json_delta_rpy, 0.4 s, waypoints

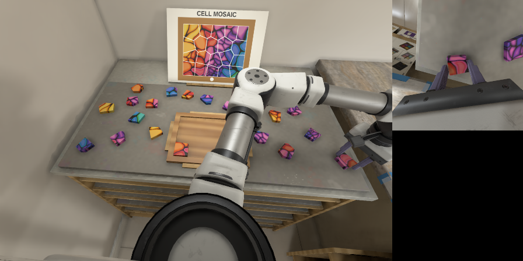R 554 -458 39, -1 0 -100, 84 54 -1, 46. Base. Head 5 53. Camera 244 7 548, 60 5 -80, 9 -100 0

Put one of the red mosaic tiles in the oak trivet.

{"arm": {"position": {"x": 0.1, "y": 5.0, "z": 15.4}, "rotation": {"roll": 0.2, "pitch": 0.0, "yaw": 1.5}, "grip": 0.37}, "base": {"forward": -0.1, "left": -0.1, "turn_left": 0.0}, "head": {"pan": -0.2, "tilt": -0.1}}
